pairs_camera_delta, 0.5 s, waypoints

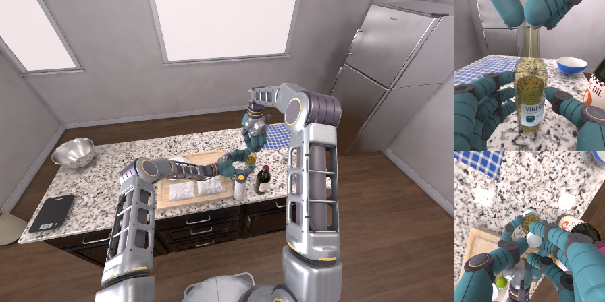R 151 -32 1127, 0 69 72, 56 59 -58, 22, tips 0 -16 231, 37 11 234, 0 34 235, -37 6 232. L 150 74 1231, 90 -17 40, 41 67 -63, 60, tips 0 46 232, 37 -41 234, 0 -42 234, -37 -41 234. Camera 1972, 0 -69 -72

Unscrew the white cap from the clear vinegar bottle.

R: position x=+4 y=+3 z=-4 rotation rx=-0.2 ry=-20.5 rz=-21.6 grip=-16 thumb thumb_x=+0 thumb_y=+17 thumb_z=-7 index index_x=+0 index_y=-8 index_z=-3 middle middle_x=+0 middle_y=-15 middle_z=-4 ring ring_x=+0 ring_y=-3 ring_z=-1 | L: position x=+0 y=+0 z=+0 rotation rx=-0.3 ry=+0.3 rz=-0.2 grip=-15 thumb thumb_x=+0 thumb_y=-21 thumb_z=-6 index index_x=+0 index_y=+12 index_z=-3 middle middle_x=+0 middle_y=+13 middle_z=-3 ring ring_x=+0 ring_y=+13 ring_z=-3
